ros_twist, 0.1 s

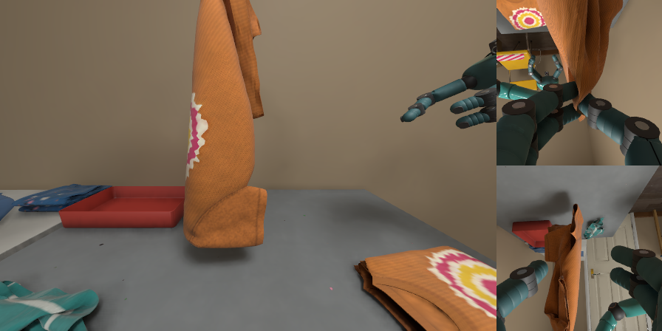R 468 -290 1111, 0 81 -58, -100 0 0, 59, tips 0 -39 146, 12 38 147, -12 38 147. L 516 49 1325, 21 -79 -57, 97 11 21, 0, tips 0 6 146, 12 -6 148, -12 -5 147. Base. Head 0 14. Camera 202 0 1095, 97 0 -24, 0 -100 0

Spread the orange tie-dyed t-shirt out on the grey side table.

right_twist: {linear: {x: 0.000, y: 0.000, z: 0.000}, angular: {x: 0.00, y: 0.00, z: 0.00}}
right_gripper: {position: 0.060}
right_thumb: {thumb_x: 0.000, thumb_y: 0.000, thumb_z: 0.000}
right_index: {index_x: 0.000, index_y: 0.000, index_z: 0.000}
right_middle: {middle_x: 0.000, middle_y: 0.000, middle_z: 0.000}
left_twist: {linear: {x: 0.000, y: 0.000, z: 0.000}, angular: {x: 0.00, y: 0.00, z: 0.00}}
left_gripper: {position: 0.000}
left_thumb: {thumb_x: 0.000, thumb_y: 0.000, thumb_z: 0.000}
left_index: {index_x: 0.000, index_y: 0.000, index_z: 0.000}
left_middle: {middle_x: 0.000, middle_y: 0.000, middle_z: 0.000}
cmd_vel: {linear: {x: 0.000, y: 0.000}, angular: {z: 0.00}}
head: {pan: 0.00, tilt: 0.00}
